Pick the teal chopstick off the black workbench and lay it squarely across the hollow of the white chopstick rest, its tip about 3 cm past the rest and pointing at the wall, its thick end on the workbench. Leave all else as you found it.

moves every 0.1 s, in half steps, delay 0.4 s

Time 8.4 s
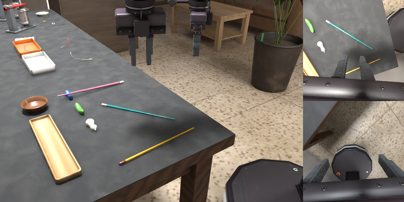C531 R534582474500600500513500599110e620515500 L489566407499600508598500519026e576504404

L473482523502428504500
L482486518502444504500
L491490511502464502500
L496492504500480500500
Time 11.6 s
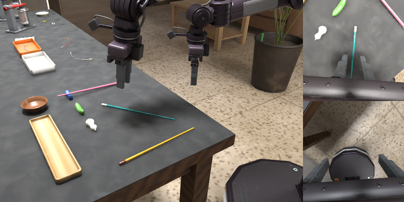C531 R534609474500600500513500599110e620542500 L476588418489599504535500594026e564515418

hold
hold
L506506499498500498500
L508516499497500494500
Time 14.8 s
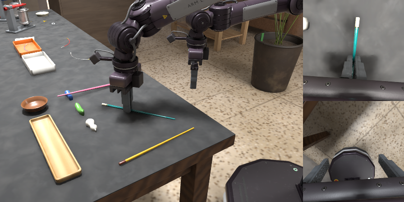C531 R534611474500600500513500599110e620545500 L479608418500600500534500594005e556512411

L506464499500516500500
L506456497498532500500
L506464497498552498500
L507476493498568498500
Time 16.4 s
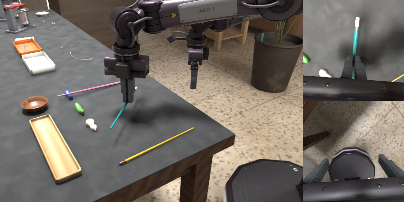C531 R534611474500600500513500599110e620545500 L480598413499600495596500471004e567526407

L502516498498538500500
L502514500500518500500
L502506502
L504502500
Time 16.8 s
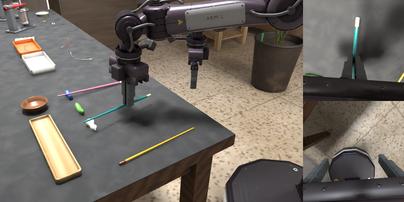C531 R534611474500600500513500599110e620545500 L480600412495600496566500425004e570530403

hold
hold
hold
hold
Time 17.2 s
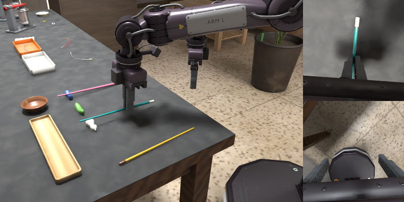C531 R534611474500600500513500599110e620545500 L480603412495600496555500416004e571530402

L500498500
hold
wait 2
L502502500
L502508500
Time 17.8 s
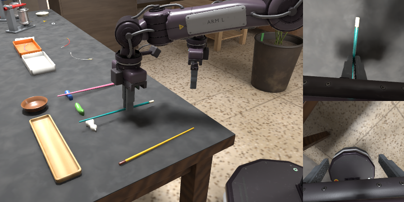C531 R534611474500600500513500599110e620545500 L480603412495600496555500417004e571530402

L502510500
L502510500
L502506500
L504504500
hold
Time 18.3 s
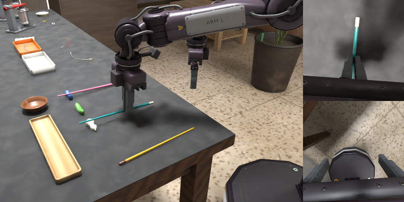C531 R534611474500600500513500599110e620545500 L479604412495600496555500417004e570530402

hold
L502498500500502500521
hold
hold
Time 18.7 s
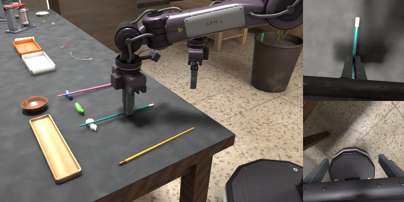C531 R534611474500600500513500599110e620545500 L479606412495600496555500417004e570529402

hold
hold
hold
L502496500
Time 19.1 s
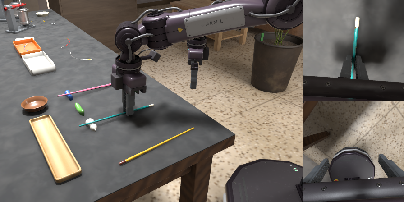C531 R534611474500600500513500599110e620545500 L479606412495600497555500416016e569529402

L502490500
L504480500
L504464500
L502448500500500500534
L498434500
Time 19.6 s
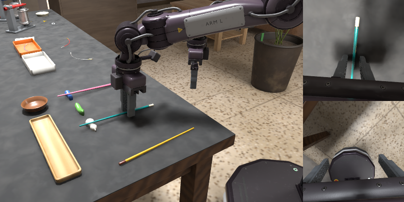C531 R534611474500600500513500599110e620545500 L479606412495600497555500416025e569529402

L496426502
L494430503
L494442501
L496460502
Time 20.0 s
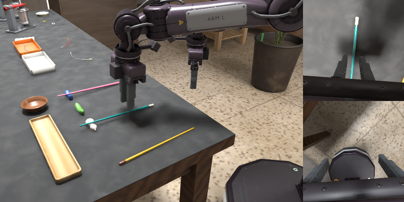C531 R534611474500600500513500599110e620545500 L479597412495600497555500416025e571530401

L498476500
L500488500
hold
hold
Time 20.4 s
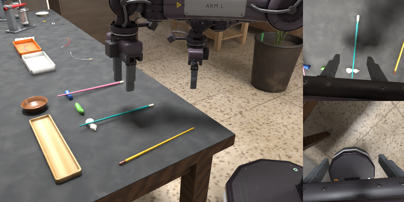C531 R534611474500600500513500599110e620545500 L477583412495600497555500416059e570530400

hold
hold
hold
hold
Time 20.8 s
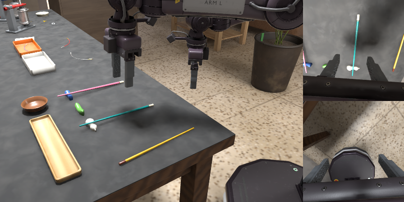C531 R534611474500600500513500599110e620545500 L477581412495600497555500416059e569529400

hold
hold
hold
hold
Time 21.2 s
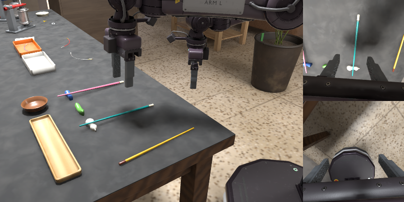C531 R534611474500600500513500599110e620545500 L477581413495600497555500416059e569529400

hold
hold
hold
hold
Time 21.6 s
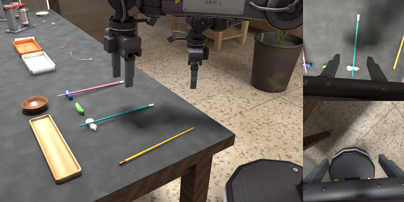C531 R534611474500600500513500599110e620545500 L477581413495600497555500416059e569529400

done
